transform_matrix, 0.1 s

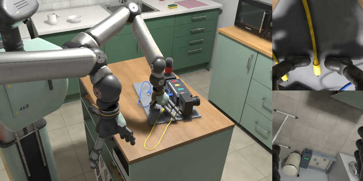R 484 36 281, 0 0 -100, 0 100 0, 126, tips 0 -75 145, 23 74 147, 0 74 147, -23 74 147. L 284 596 10, 2 22 -98, -99 -9 -4, 20, tips 0 19 128, 23 -103 129, 0 -18 130, -23 -101 131. Base. Camera 946 -376 900, -55 63 -54, 76 65 0
right matrix: -1.000 0.000 -0.002 0.484 0.000 1.000 -0.002 0.036 0.002 -0.002 -1.000 0.281; gripper: 0.126; thumb: 0.000 -0.075 0.145; index: 0.023 0.074 0.147; middle: 0.000 0.074 0.147; ring: -0.023 0.074 0.147
left matrix: 0.098 -0.995 0.020 0.284 -0.972 -0.091 0.217 0.596 -0.214 -0.040 -0.976 0.010; gripper: 0.020; thumb: 0.000 0.019 0.128; index: 0.023 -0.103 0.129; middle: 0.000 -0.018 0.130; ring: -0.023 -0.101 0.131
base: 0.000 0.000 0.000

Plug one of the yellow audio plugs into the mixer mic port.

right matrix: -1.000 0.000 -0.001 0.484 0.000 1.000 -0.001 0.036 0.001 -0.001 -1.000 0.281
left matrix: 0.101 -0.995 0.021 0.283 -0.972 -0.094 0.217 0.596 -0.214 -0.042 -0.976 0.008; gripper: 0.019; thumb: 0.000 0.018 0.129; middle: 0.000 -0.017 0.130; ring: -0.023 -0.103 0.129
